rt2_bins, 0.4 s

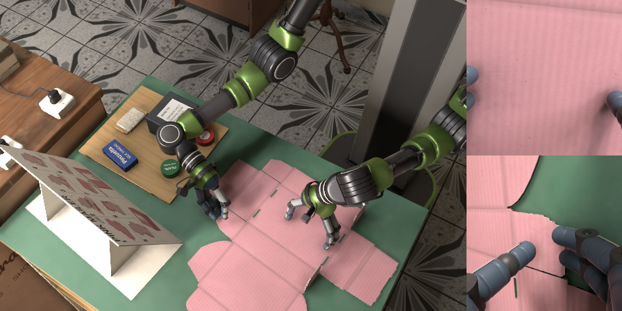R 656 -177 829, 20 57 -80, 6 -82 -57, 16, tips 0 -16 145, 12 15 147, -12 20 149. L 546 30 819, 27 2 -96, 1 -100 -2, 109, tips 0 62 145, 12 -62 147, -12 -66 145. Base. Camera 1061 254 1989, -41 -37 -83, -63 78 -4

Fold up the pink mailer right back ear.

0 128 134 145 124 128 128 251 128 128 128 128 128 128 128 124 126 128 128 128 128 128 128 38 128 128 128 128 128 128 128 128 128 128 128 128
